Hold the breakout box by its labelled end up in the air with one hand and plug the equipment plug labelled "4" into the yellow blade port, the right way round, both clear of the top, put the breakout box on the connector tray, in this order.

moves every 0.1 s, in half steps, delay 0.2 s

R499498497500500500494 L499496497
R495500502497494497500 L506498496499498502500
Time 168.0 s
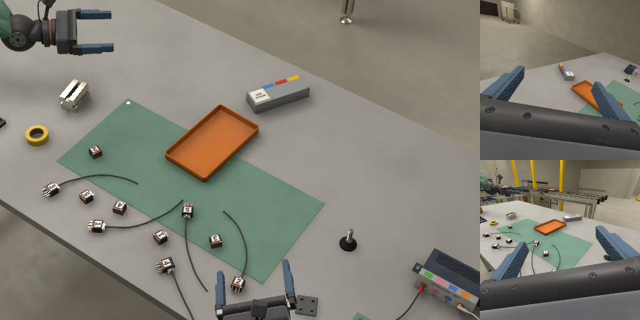C549 R514795442495507600596475507110e431870340 L431801614598507516516502401110e285710605

R486502512494486493488 L519500495497498507495
R479508524491478490500 L538504492497496512500
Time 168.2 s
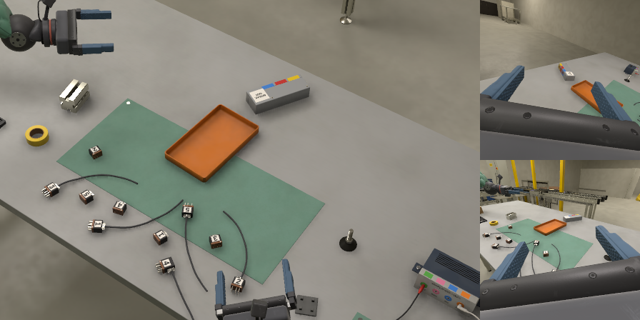C549 R514795442495507600596474507110e431870340 L431801614598507516516502401110e285710605

R470514535486470488494 L557506489496496516497
R468518541484466487500 L569510486495494517500
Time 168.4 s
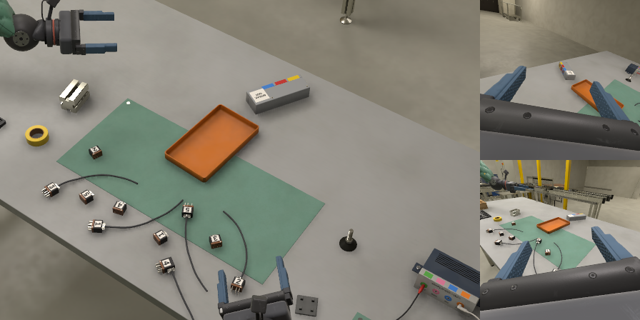C549 R513796444489510599595472514098e433869340 L434801614598511517517502401105e286710605

R464518544485466485494 L573510485493494517500
R464518544485466485500 L573510485493494517500
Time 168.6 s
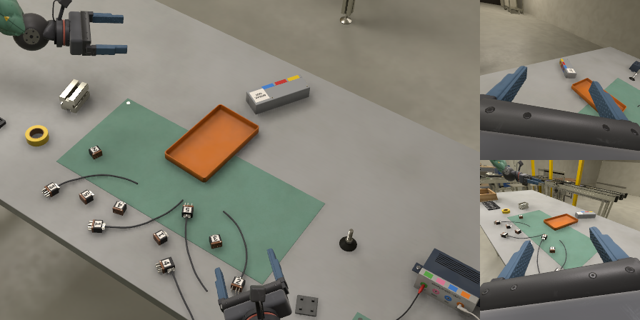C549 R510798449478516596591468526092e436866341 L441803613597517518518501402102e291710607

R463516543485466485494 L571506486495494517495
R463516543483466484500 L572506484494494519500
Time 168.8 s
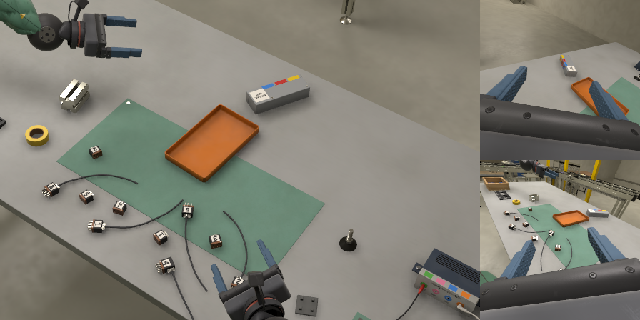C549 R506801453468523592586466538086e440863343 L449805612595523520521499402102e298710610

R465518542483466484494 L573508485495494517500
R466518540485466485500 L573508485495494517500e595502516
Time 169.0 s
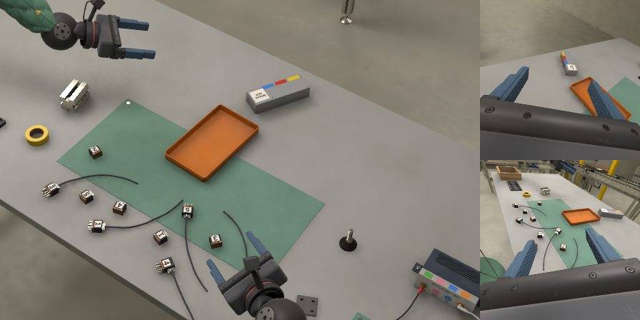C549 R503802458458530586578464551080e444860346 L457806610593530522523499403097e306709612

R466520540485464485494 L573510485495494517495e585516520
R465518542483464484500e546452535 L571508486493494517500e581524519
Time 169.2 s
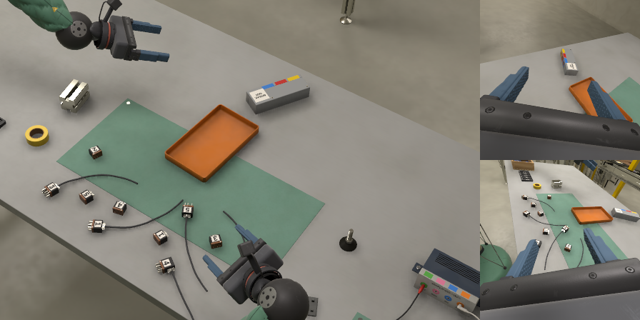C549 R499805463450537578569463562074e449856349 L465807609591536523525499403097e316707613

R468518541483466484494e554432512 L569508486493494517500e583522515
R467518538485466485500e561414499 L572508484495494517500e590520512
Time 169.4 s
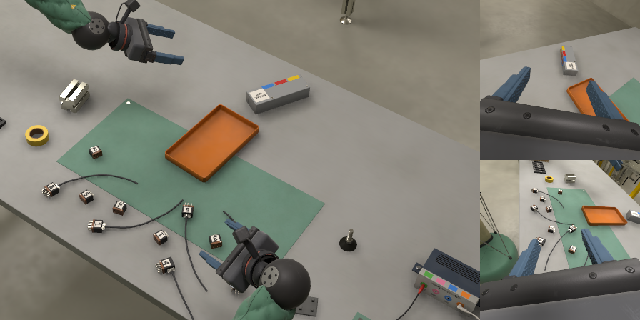C549 R496807467443544569559463572068e452853353 L473808608587542524527498404092e324707615

R470520535485466485494e559406499 L572510484495494517495e594518509
R470522535485466485500e560404508 L572512484494494519500e595514505
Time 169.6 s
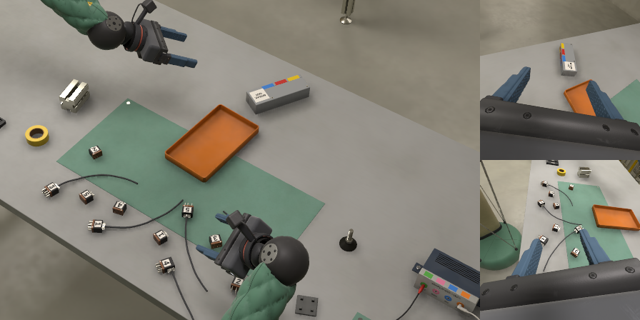C549 R493809472437551559547465581062e458846354 L480810607584548525530498404092e331709616

R469524537485466485495e557402519 L571512486492494518500e600512499
R471526533485468485500e552404526 L568516487493494517500e611492484
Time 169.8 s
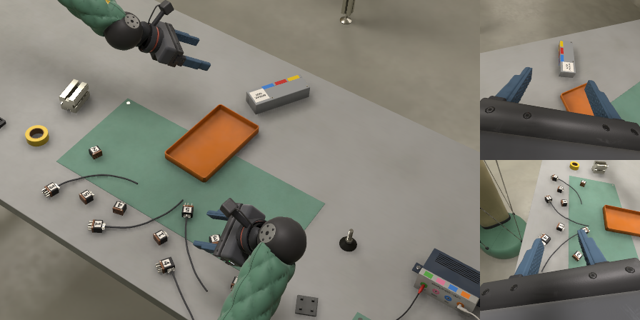C549 R490812476433558547534467588056e463837353 L488811605580554526532498405087e340710616

R470528531485468485500e547402533 L567518489493494517500e629466461
R470534524485466485500e543406537 L567522489495494517500e642452445
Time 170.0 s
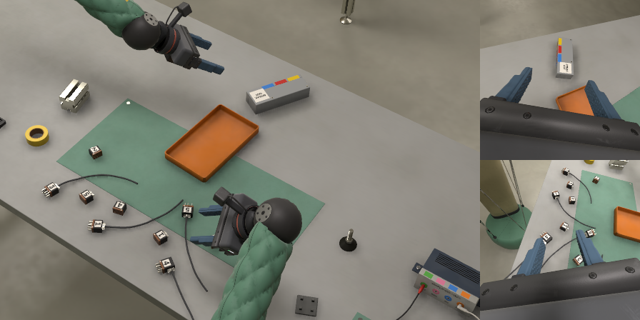C549 R487815480431563536522471593051e469827354 L496813604576560526534497406087e348710616

R473540517485466485500e537406541 L566528488495494517497
R477546508485466485500e531410539 L558540490495494517497
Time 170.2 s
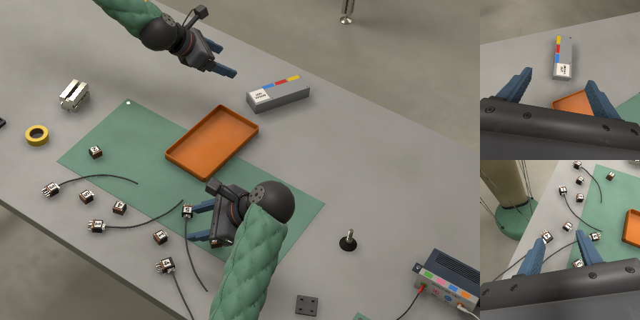C549 R484819483431569524509476597051e474817356 L503816604571565526537498407087e360707613

R479550498485466483500e524424541 L545552495493494517500
R482552492484466482500e519432543 L534560501493494517500e618502445
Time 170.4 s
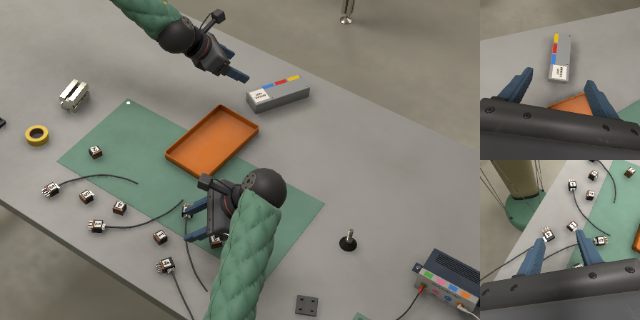C549 R481823485433573511496481598051e478807360 L510820603566570527539498408084e373701607

R486548488484466482500e518426544 L521560507495494517500e594524468
R488538486485470485500e516420544 L510550506496496516500e575528477
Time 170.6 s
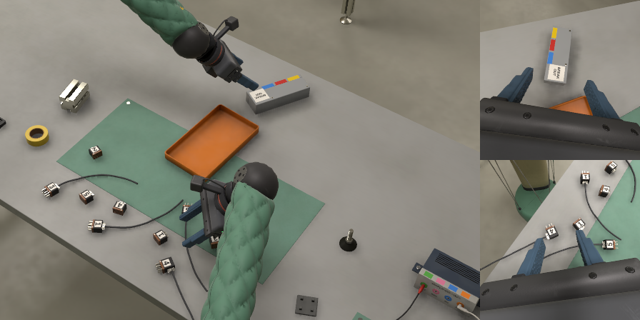C549 R480829485436577499483487598051e480799363 L515826603561575526541498409084e385699600

R494522489489474489500e511428541 L502534505495496513500e559518477
R495510491492482492500e507450535 L501516498496498509500e550510478
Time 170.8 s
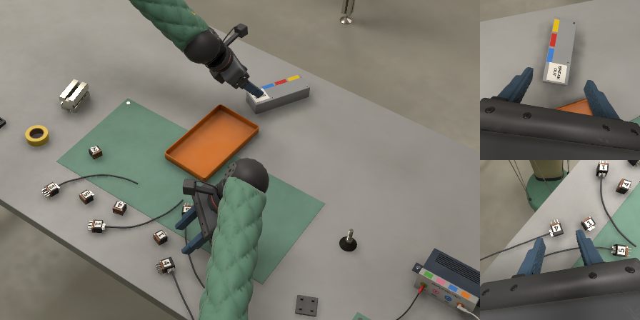C549 R479835483442580487470494595051e482791366 L517833603556579526543499410084e393700597

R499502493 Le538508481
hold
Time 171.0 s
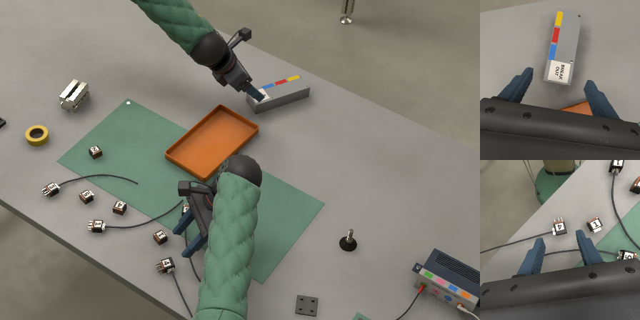C549 R478837483446581479462499593051e484783369 L518836604552582525544499410084e396701596

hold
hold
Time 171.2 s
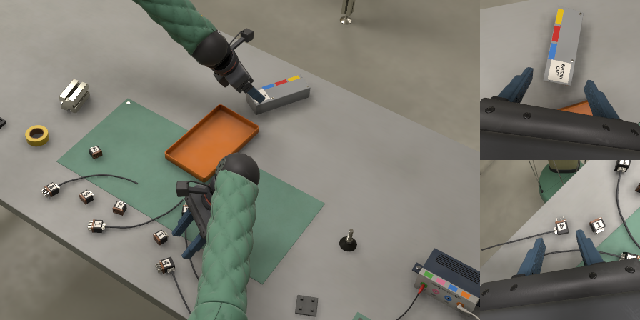C549 R478837482447582477461500592051e484779370 L518837604551582525544499410084e398701595

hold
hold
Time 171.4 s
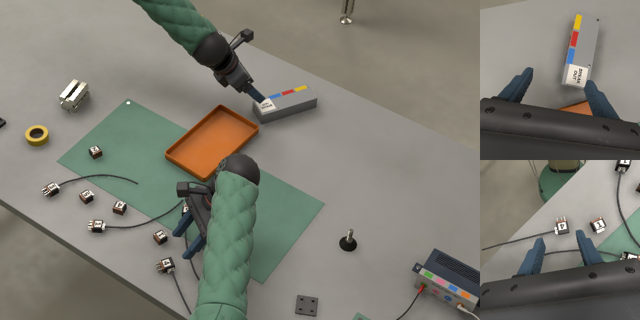C549 R478837482447582477461500592051e484780370 L518837604551582525544500410084e398701595

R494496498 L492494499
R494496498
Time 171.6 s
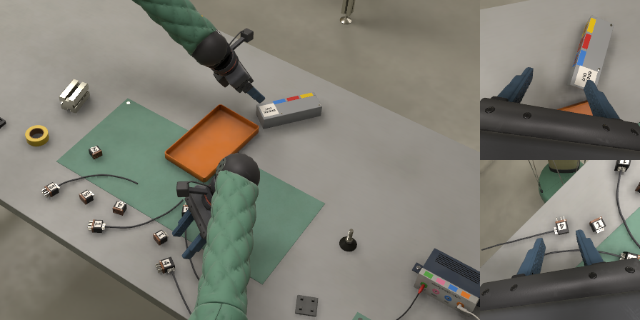C549 R478837482447582477461500592051e484780370 L518837604551582525544500410084e398701595

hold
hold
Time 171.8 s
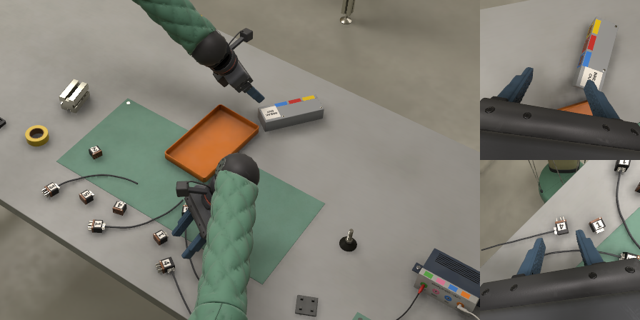C549 R478837482447582477461500592051e484780370 L518837604551582525544500410084e398701595

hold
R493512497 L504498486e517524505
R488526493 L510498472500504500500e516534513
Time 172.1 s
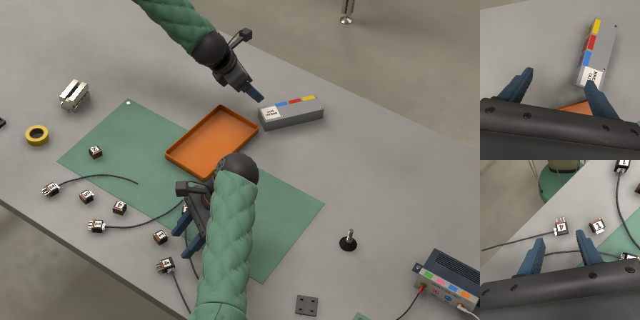C549 R478837482447582477461500592051e484780370 L517836604551582525544500410084e398701595

R480542490501500498500 L514498460500506500500e524532506
R479546489 L519496454503508499500e530532502
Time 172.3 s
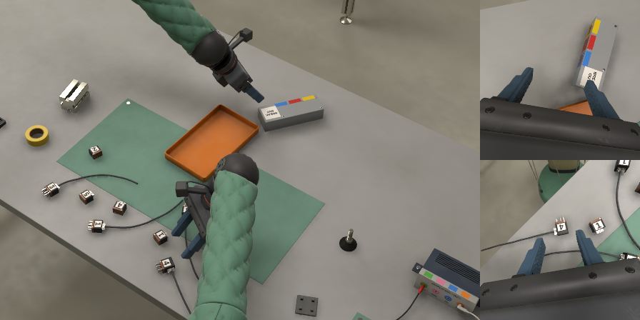C549 R477838482447582477461500592051e484780370 L518836603551582525544500410084e397702596

R479544489 L521502450503508499500e531540504
R484534491 L521508455500508500500e538536498
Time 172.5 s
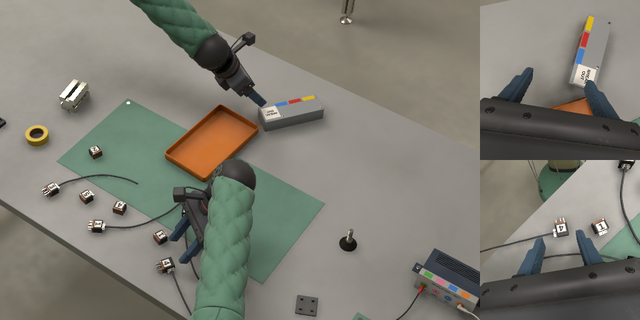C549 R476842482447582477461500592051e484782369 L520837600552582524542500409084e397704598

R487526495 L525518467500508500500
R492516494 L524528480500508500500
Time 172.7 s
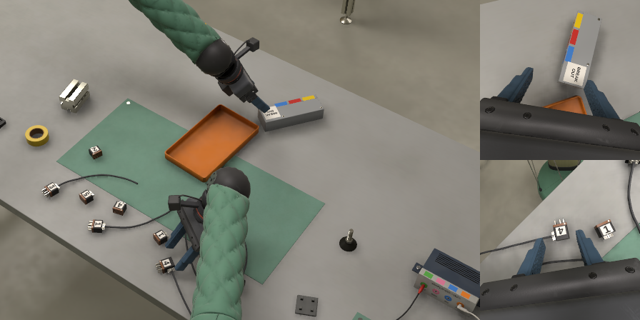C549 R474847480448582477461500592051e483785368 L522837595553582523539501408084e398707599

L521538491500506500500
R497500497 L517540501500506500500
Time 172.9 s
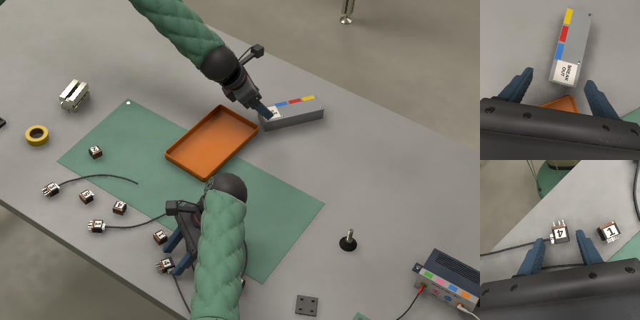C549 R472851480448582478461500592051e483787368 L525839591553582521537501407084e401709598

L514536504
L510528502
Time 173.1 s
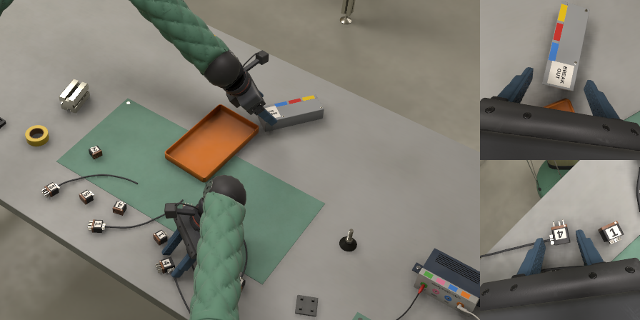C549 R472852480448582478461500592051e483788368 L527843590553582520535501406084e405712597

L506518500
L503512499
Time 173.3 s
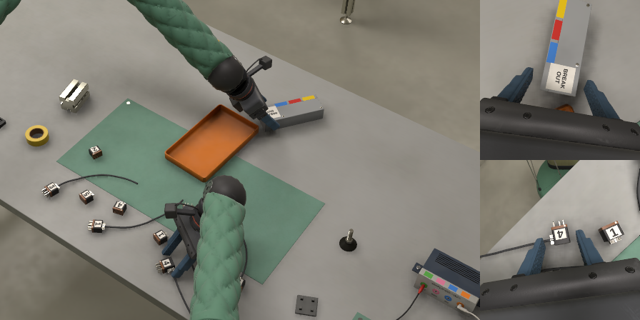C549 R472852480448582478461500592051e483788368 L529848591553582519533501406084e407715597

L500504500
hold
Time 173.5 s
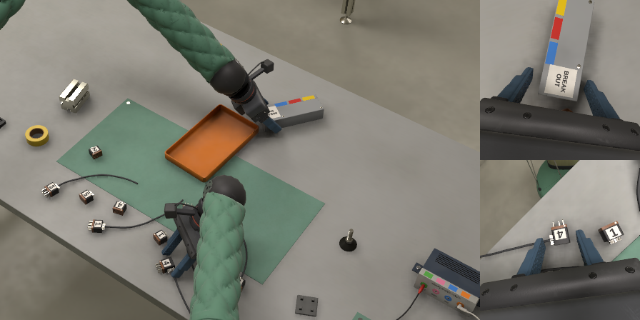C549 R472852480448582478461500592051e483788368 L530850591553582519533501406084e409717597

hold
R498498499500500500460 L496496498501500498460
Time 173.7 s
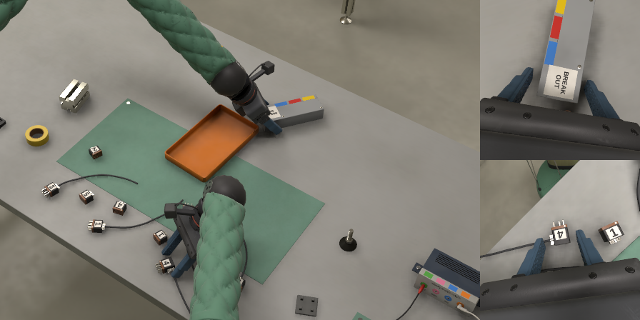C549 R472852480448582478461500592051e483788368 L531851591554582519533501406084e410717597

R498498499500500500460 L497496497501500498460
R499498497500500500460 L496496498500500500460
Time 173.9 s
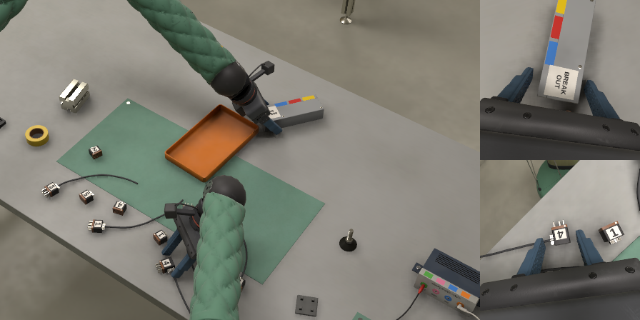C549 R472852480448582478461500592051e483788368 L531851591554582519533501406084e410717597

R497496497500500500462 L499496497500500500460
L499496497500500500490
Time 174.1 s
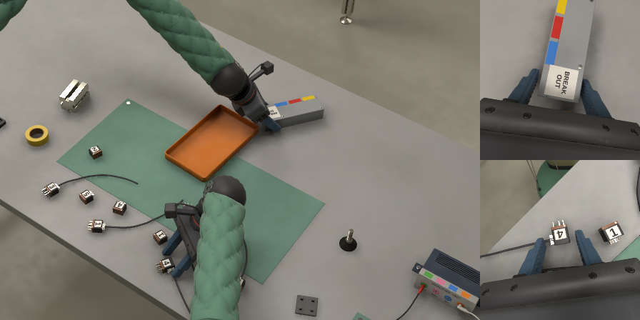C549 R472852480448582478461500592038e483788368 L531851591554582519533501406056e409718597

L497496497500500500490
L496496498500500500490
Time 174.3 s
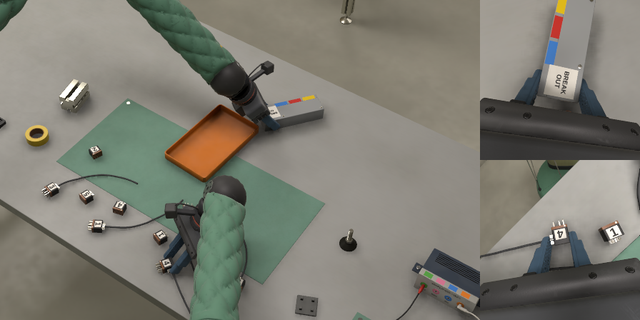C549 R472852480447582477461500592030e483788368 L531851591554582519533500406056e409718597

hold
hold
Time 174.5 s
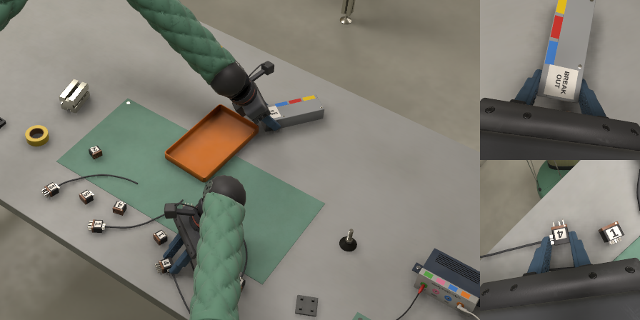C549 R472852480447582477461500592030e483788368 L531851591554582519533500406056e409718597

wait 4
R500496496 L497494497
hold
hold
